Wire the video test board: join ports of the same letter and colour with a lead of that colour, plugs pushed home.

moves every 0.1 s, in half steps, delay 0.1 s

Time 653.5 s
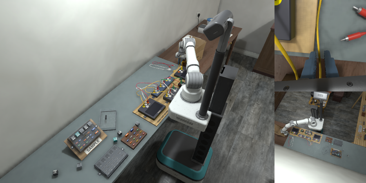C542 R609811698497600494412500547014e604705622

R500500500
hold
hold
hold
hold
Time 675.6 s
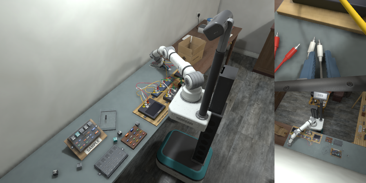C542 R576814680567571480472500404017e562722618

R518504496
hold
hold
hold
R504504499498500501483
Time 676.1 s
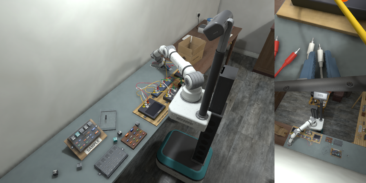C542 R577814679568571481472500404017e563720618

hold
hold
hold
hold
hold
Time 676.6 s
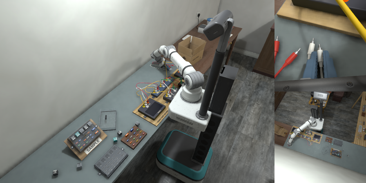C542 R578814680568571480472500404009e563720618

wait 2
R497502499
R494496500
R485482506
R476466511501500504500
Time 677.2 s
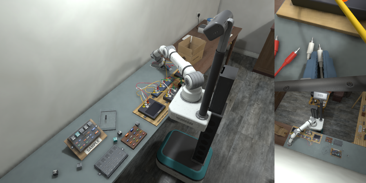C542 R576812680567571480472499404009e562720618

R468452516500498506500
R461440521501498508500
R460426524500498513500
R463418522501498515500
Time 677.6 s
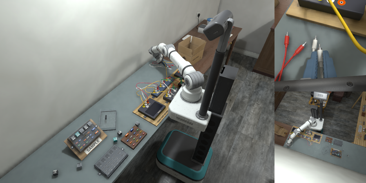C542 R568800684563576481473498404009e561715617

R471412519502498516500
R474410516502498516500
R479408512500496517500
R479408508500496517500
